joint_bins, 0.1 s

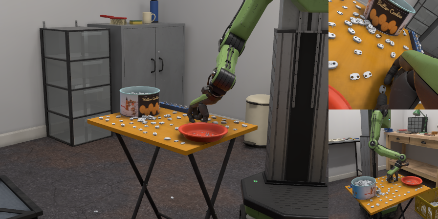R joints -6 28 80 -100 137, 276 -458 -5, 4 -6 -100, -76 -65 1, 11, tips 17 29 106, 18 66 107, 6 43 74, -10 40 66. Torso joints 660. Base. Camera 1836 -419 444, -97 -10 -24, -11 99 1

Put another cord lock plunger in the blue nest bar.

128 128 128 128 128 30 129 129 128 128 128 128 128 128 128 128 128 128 128 128 128 128
